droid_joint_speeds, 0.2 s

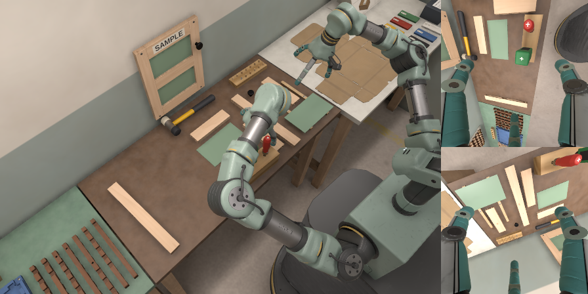R joints 117 38 -83 80 -118 124 138, 559 -220 340, 22 17 -96, 67 69 28, 142, tips 0 -82 147, 71 41 147, -71 41 147. L joints 128 31 -94 99 -110 117 -116, 488 137 335, 28 3 -96, -79 -56 -25, 142, tips 0 82 147, 71 -41 147, -71 -41 147. Torso joints 276. Base. Camera 61 587 1233, 43 -33 -84, -65 -76 -3

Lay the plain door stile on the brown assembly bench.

[0.00, -0.01, 0.00, 0.00, 0.00, 0.00, 0.01, 0.00, 0.000, 0.000, 0.000, 0.000, 0.000, 0.000, 0.000, 0.000, 0.000, 0.00, 0.02, 0.00, 0.01, 0.00, 0.00, 0.00, 0.00, 0.000, 0.000, 0.000, 0.000, 0.000, 0.000, 0.000, 0.000, 0.000, 0.000, 0.000, 0.012, 0.00]
